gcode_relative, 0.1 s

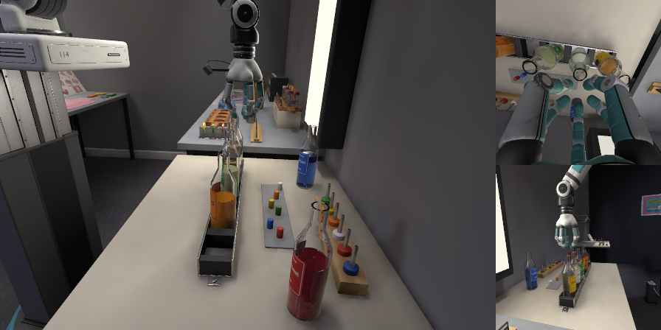R 583 112 241, 1 0 -100, 59 81 0, 32, tips 0 -27 146, 25 -8 146, 14 19 145, -12 17 145, -22 -7 146. Base. Camera 747 -640 401, -17 90 -39, 98 20 4

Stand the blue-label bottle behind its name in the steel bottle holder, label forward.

G91 G1 X22.2 Y5.9 Z3.5 A0.0 B0.0 C-0.9 S50.6
M100 (little) -0.9 -0.3 0.3
